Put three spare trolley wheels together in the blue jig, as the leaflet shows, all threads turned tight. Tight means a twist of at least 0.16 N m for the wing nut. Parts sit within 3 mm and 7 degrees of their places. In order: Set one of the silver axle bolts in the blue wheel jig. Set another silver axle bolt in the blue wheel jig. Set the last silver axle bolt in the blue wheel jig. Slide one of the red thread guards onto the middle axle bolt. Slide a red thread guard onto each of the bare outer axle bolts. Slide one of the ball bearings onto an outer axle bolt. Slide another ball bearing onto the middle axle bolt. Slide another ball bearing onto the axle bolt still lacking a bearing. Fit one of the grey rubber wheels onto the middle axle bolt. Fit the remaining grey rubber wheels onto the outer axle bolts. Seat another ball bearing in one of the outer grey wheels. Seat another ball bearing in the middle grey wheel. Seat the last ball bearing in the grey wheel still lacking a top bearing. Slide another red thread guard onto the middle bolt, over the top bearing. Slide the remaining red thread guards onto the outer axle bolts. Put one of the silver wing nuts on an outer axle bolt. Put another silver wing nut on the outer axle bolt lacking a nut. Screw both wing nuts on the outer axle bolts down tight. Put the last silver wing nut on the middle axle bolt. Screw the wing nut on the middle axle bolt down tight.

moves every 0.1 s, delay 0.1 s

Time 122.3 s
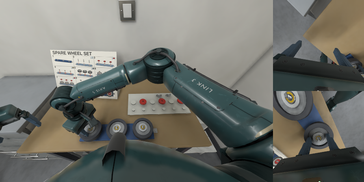C545 R447608297500600500471500404050e518534312 L383597289500600500584500554109e367539215 E490545

hold
hold
hold
hold
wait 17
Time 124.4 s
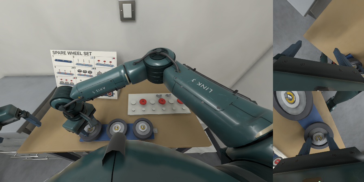C545 R447608297500600500471500404050e518534312 L383597289500600500584500554109e367539215 E490545

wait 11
R500500500
hold
hold
hold
hold
hold
R500499500
R500497499
R500491498 L500500500
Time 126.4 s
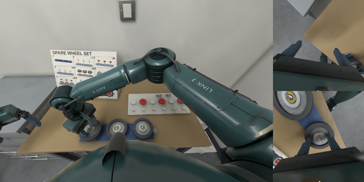C545 R447607298500600500471500404055e518534312 L383597289500600500584500554109e367539215 E490545

R502483500500499500500
R516480509500496500500
R532481517500493500500
R545488523500489500500
